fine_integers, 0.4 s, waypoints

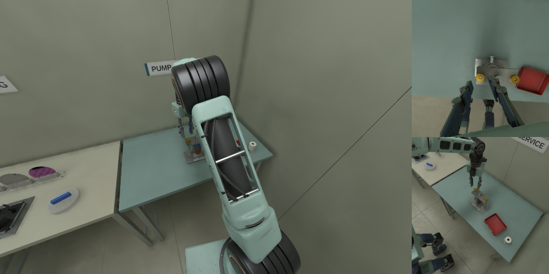R 594 114 212, 0 0 -100, 50 -87 0, 44. Base. Camera 3 119 691, 74 -14 -66, -19 -98 0
59396,11385,21205,30347,8115,-45,4367,0,0,0

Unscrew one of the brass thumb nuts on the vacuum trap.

59490,11495,16794,30345,8127,-43,4368,-18,11,1
